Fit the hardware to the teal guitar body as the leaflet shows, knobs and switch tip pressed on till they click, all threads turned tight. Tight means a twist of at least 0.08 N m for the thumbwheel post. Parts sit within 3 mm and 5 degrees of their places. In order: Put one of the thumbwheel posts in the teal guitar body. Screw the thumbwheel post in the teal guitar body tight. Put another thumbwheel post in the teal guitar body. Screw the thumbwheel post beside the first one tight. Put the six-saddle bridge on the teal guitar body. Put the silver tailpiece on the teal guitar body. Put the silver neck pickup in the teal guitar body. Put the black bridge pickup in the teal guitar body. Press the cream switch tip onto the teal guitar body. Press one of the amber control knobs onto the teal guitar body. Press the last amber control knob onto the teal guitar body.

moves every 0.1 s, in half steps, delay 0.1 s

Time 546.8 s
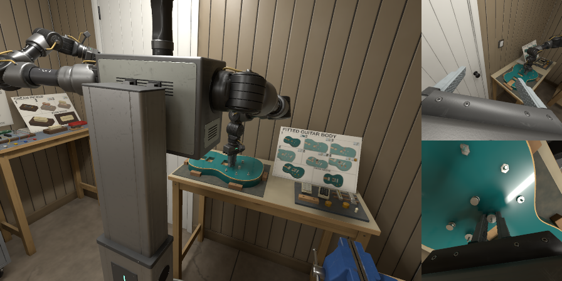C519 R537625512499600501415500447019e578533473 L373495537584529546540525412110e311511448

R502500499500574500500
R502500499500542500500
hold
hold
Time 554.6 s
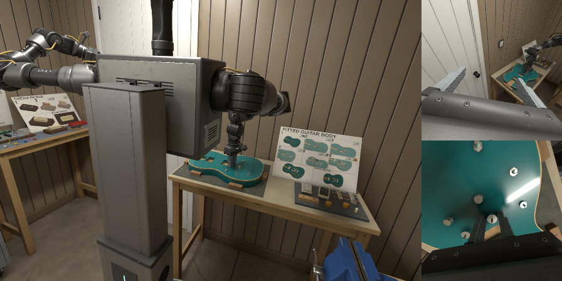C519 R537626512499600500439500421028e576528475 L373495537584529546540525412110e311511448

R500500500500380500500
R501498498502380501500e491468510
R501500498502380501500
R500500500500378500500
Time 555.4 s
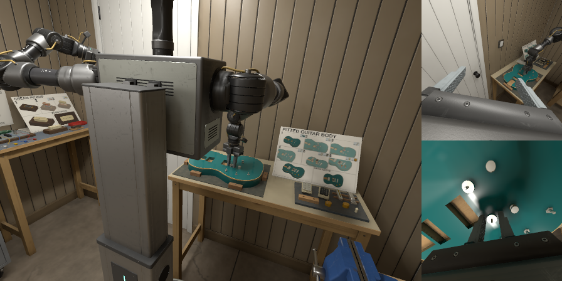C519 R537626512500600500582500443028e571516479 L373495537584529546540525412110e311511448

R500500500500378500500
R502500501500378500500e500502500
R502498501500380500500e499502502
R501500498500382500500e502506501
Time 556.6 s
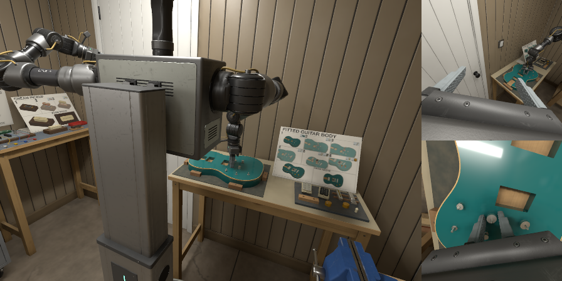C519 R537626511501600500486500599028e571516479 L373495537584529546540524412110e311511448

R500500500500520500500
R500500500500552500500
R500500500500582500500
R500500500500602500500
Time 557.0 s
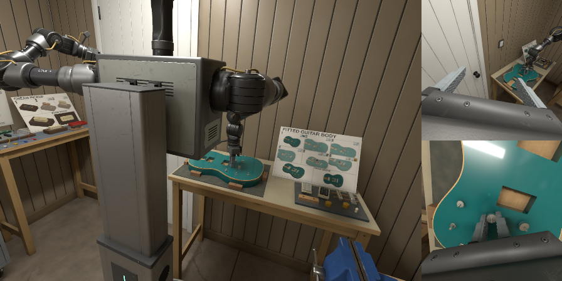C519 R537626511501600500490500600019e571516479 L373495537584529546540525412110e311511448

R500500500500616500500
R500500500500620500500
R500500500500620500500
R500500500500620500500
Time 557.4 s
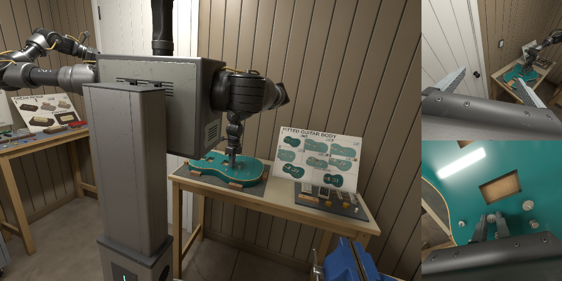C519 R537626511501600499559500581019e574522477 L373495537584529546540525412110e311511448

R499500502502620501500
R499500502502620501500
R499500502500620500500
R499500502500618500500
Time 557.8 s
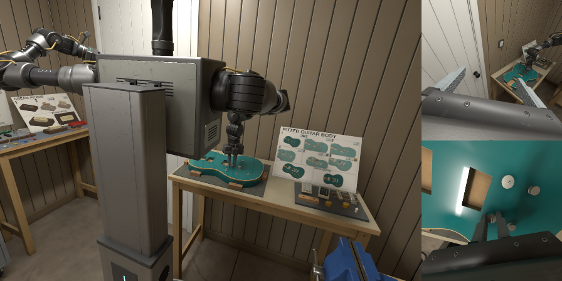C519 R537626511500600499599500513019e576528475 L373495537584529546540525412110e311511448

R501500502502620501500
R501500502502622501500e505506495
R501500502500620500500
R502500501500620500500e499494502
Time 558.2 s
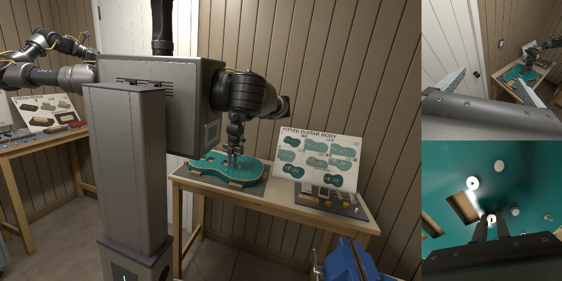C519 R537626511500600499578500438019e577533473 L373495537584529546540525412110e311511448

R502500501500620500500
R502500501500622500500e502494501
R502500501500622500500e502500499
R502500501500620500500e499496502
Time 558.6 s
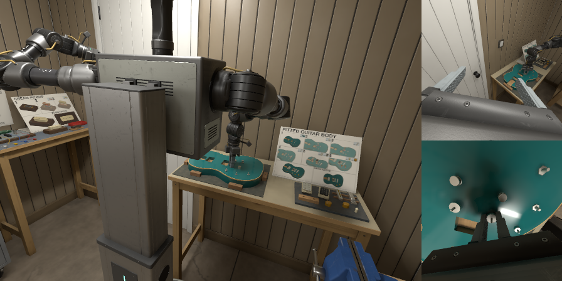C519 R537626511499600500509500400019e577533473 L373496537584529546540525412110e311511448

R502500501500620500500e500500500
R502500501500620500500e500500500
R502500501500620500500e500500500
R502500499500622500500
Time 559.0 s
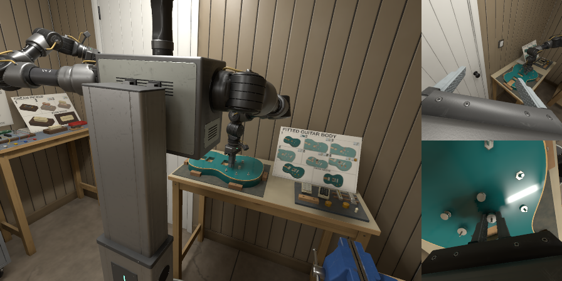C519 R537626512499600500435500424019e577533473 L373495537584529546540525412110e311511448

R502500501500610500500e497498503
R502500501500590500500
R502500501500558500500
R502500501500530500500
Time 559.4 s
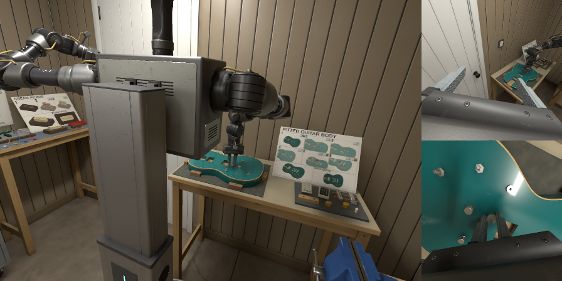C519 R537626512500600501401500486019e577533473 L373495537584529546540525412110e311511448

hold
hold
hold
R500500500500500500510
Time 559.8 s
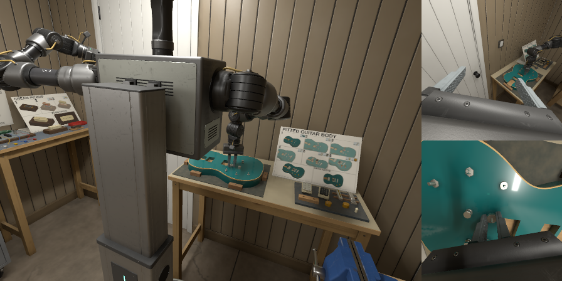C519 R537626512500600501400500499019e577534473 L373495537584529546540525412110e311511448

R500500500500500500509
hold
hold
R501498498
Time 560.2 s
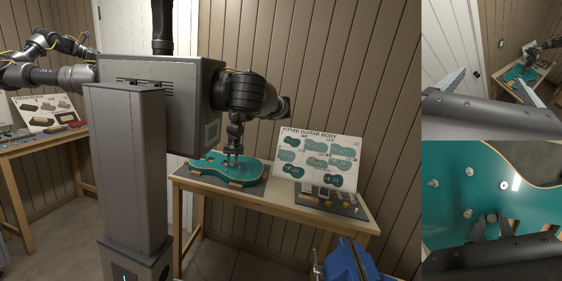C519 R537626512500600501400500499028e577534473 L373495537584529546540525412110e311511448

R501490498
R500476500e503476505
R502458501500498500500e506450508
R509446498501494498500e511438505
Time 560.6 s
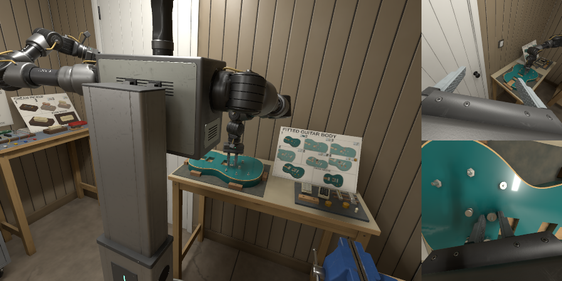C519 R537623512500600501400500499028e578532473 L373495537584529546540525412110e311511448

R526454488503480497500e528452489
R547470477507464498500e547466471
R580490465510446494500
R607496454510434492500
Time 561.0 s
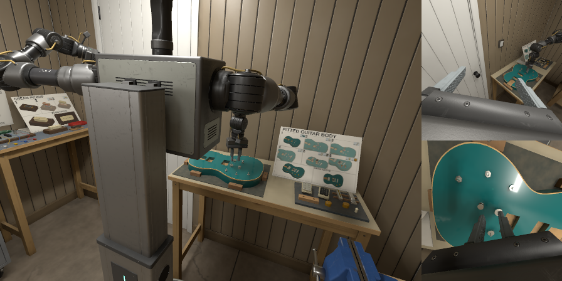C519 R543615509501600504402502482028e583523471 L373496538584529546540524412110e311511448

R626500446511426489500
R631498443511424489500
R634500440510424484500
R631500442510424484500
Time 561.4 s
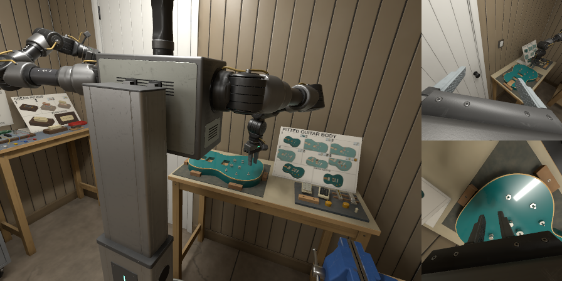C519 R567615499504599513422512438028e600519455 L373495537584529546540525412110e311511448

R631500442509426482500
R635498443508424479500
R633498442508426477500
R633498442509426475500e539490370
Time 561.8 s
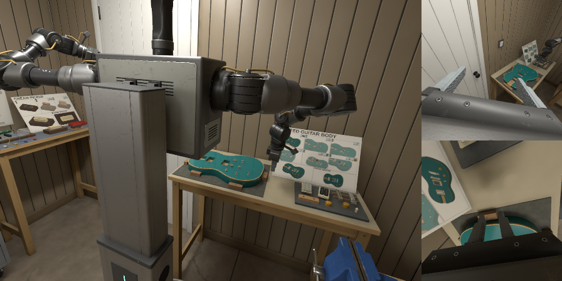C519 R593615488508597522463523410028e614517430 L373495537584529546540525412110e311511448

R632500440507426473500e529488375
R629498443505426472500
R633498442506426470500
R633498444506428469500
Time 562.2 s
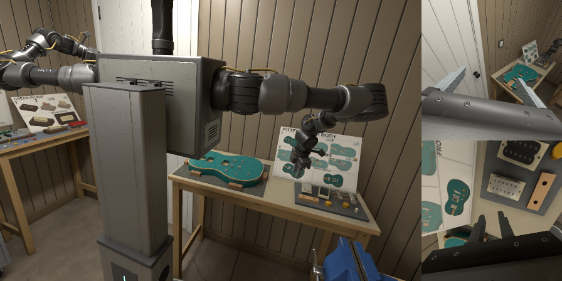C519 R615615478511595530508529405028e620515406 L373495537584529546540525412110e311511448

R631498442505430466500
R627498442503430466500
R620498447501430463500
R610498452502432461500
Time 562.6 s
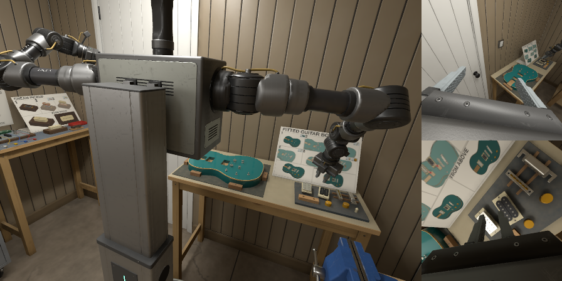C519 R641614467514591539556525421028e621516389 L373495537584529546540525412110e311511448

R588498463501438463500
R567500472500444467500
R546508483501458473500
R528518489501474482500
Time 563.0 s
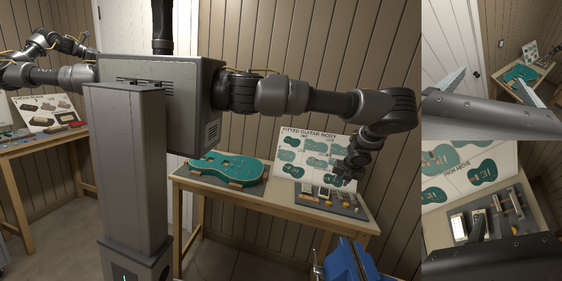C519 R660614458518586547590506456028e620517383 L373495537584529546540525412110e311511448

R512526495501488490500
R502528499501494496500
R500524500e499520504
R500516500500500500500
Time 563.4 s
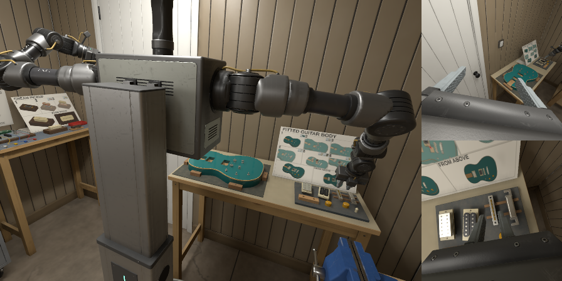C519 R662619457519585549593500464028e620519384 L373495537584529546540525412110e311511448

hold
hold
hold
R503510505
R505520512
